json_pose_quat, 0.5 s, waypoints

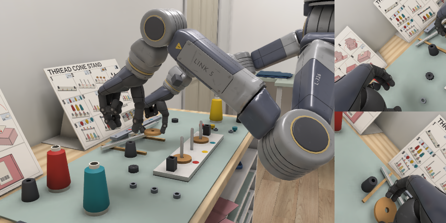R 549 134 76, 2 1 -100, 96 26 2, 47, tips 15 13 124, 24 74 125, 6 75 125, -10 41 58, -22 41 52. L 478 395 170, 0 0 -100, -99 16 0, 41, tips 15 -19 124, 24 -75 125, 7 -75 125, -10 -40 66, -21 -39 60. Base. Camera 117 961 372, 40 -88 -25, -91 -42 0
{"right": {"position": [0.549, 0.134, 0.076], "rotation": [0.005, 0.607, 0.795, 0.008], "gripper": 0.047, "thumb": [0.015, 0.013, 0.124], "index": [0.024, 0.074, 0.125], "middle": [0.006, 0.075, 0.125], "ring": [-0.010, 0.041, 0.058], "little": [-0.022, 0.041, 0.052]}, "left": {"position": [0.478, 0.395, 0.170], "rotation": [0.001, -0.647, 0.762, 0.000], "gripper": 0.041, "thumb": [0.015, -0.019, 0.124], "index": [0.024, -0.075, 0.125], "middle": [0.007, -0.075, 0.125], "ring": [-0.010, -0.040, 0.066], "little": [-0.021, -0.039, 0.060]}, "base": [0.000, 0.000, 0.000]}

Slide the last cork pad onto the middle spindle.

{"right": {"position": [0.459, 0.116, 0.122], "rotation": [0.003, 0.566, 0.825, 0.003], "gripper": 0.032, "thumb": [0.016, 0.023, 0.123], "index": [0.023, 0.071, 0.125], "middle": [0.006, 0.071, 0.124], "ring": [-0.011, 0.042, 0.057], "little": [-0.021, 0.040, 0.053]}, "left": {"gripper": 0.040, "thumb": [0.015, -0.018, 0.124], "middle": [0.007, -0.074, 0.125], "ring": [-0.010, -0.041, 0.066]}}
